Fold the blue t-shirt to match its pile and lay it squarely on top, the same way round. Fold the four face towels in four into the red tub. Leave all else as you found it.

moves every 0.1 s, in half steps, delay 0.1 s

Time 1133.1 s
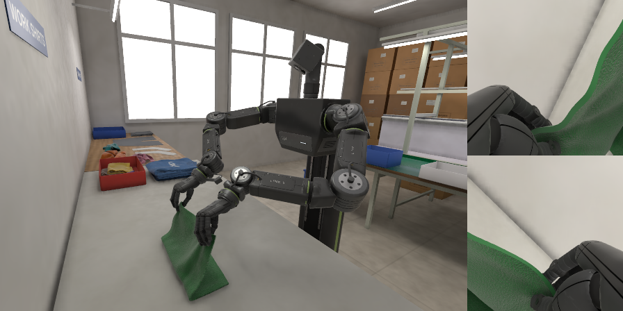C513 R455593436478597486420474446000t515538603i519549606m503545604r489542602l477544592e481526525 L484591384496587450588526539000t515464604i518452606m503456604r489460602l477458592e580556396

hold
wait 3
R507514504496500504500 L506518506497500506500
R511532505493500510500 L511538508496500513500
R517546508489500514500 L514554511495500517500
R517548508489500517500 L514558511493500519500l500501500
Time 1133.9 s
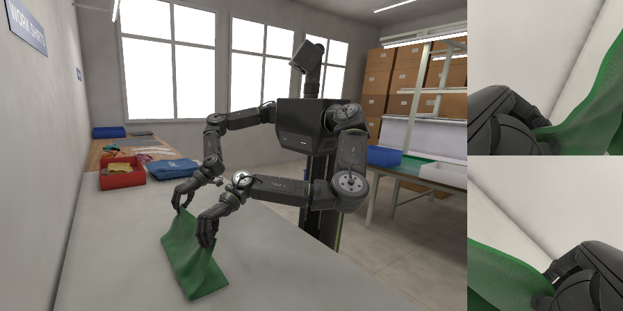C513 R456598436473595482421468447000t515538602i519549606m503545604r489542602l477544592e482530525 L485596385491585449586532538000t515464604i518452606m503456604r489460602l477458592e582559397

R519546510489500517500 L514556511493502519500
R519546510489500517500 L517552511493502519500
R519544510489500517500e516544498 L517546511495502520500e524524512
R517542511488500519500e516542498 L519542510493502521500e521522512
R517538511486500517500 L519540510493502521500
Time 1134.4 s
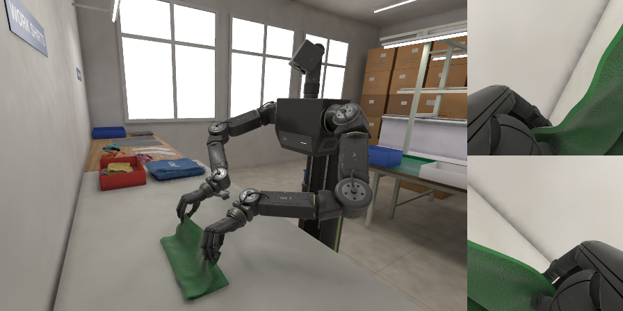C513 R459607438462589475426454450000t515538602i519549606m503545604r489542602l477544592e485539526 L487607387479581445581546536000t514464604i518452606m503455604r489460602l476459592e588565400

R517536511486500517500 L519538510495502520500
R514536511489500517500 L516534510495502520500
R513534510489500517500 L514532508495502520500
R510534507492500514500 L510532507495502517500
R509532505492500511500 L509532505497502514500
